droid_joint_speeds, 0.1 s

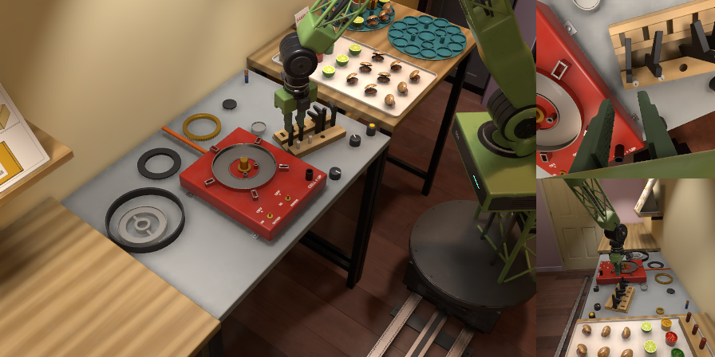R joints -4 27 118 0 35 62, 715 49 927, 1 0 -100, -85 -53 0, 31. Torso joints 545. Base. Camera 847 1260 1998, -3 -69 -72, -100 5 0

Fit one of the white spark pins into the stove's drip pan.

[0.03, 0.08, 0.17, 0.01, -0.21, 0.08, 0.70, 0.001, 0.000, 0.000, 0.00]
